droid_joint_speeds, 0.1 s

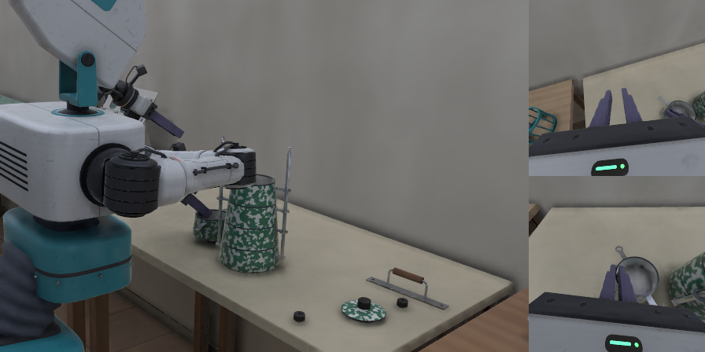R joints 86 -12 -99 90 -142 92 112, 502 142 68, 76 3 -65, -7 -99 -12, 7. L joints 39 48 3 126 -125 98 19, 528 326 257, 81 -14 -57, -18 -98 -1, 24. Torso joints 238. Base. Camera -464 -1113 588, 66 70 -25, 74 -67 6

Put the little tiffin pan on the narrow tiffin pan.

[0.24, 0.02, 0.30, 0.06, 0.22, 0.18, -0.18, 1.00, 0.00, 0.00, 0.00, 0.00, 0.00, 0.00, 0.00, 0.81, 0.000, 0.000, 0.000, 0.00]
